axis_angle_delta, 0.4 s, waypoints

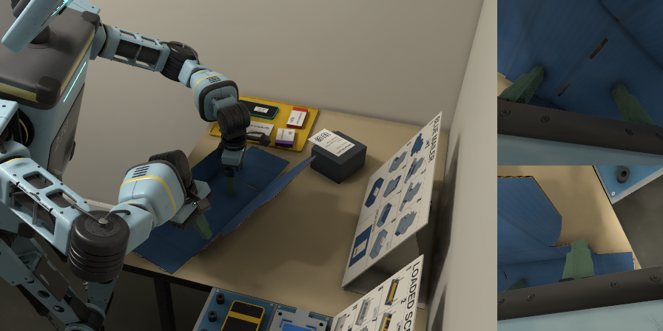R 444 -155 100, 34 -1 -94, -50 -85 -17, 0. L 486 146 15, 0 0 -100, -12 -99 0, 105. Base. Camera 623 -1145 1131, -6 77 -64, 100 7 0

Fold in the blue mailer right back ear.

right position: -0.4 1.9 -4.5
left position: -0.2 0.0 -1.1; rotation: 0.04 0.99 -0.14 0.5
base: 0.0 0.0 0.0
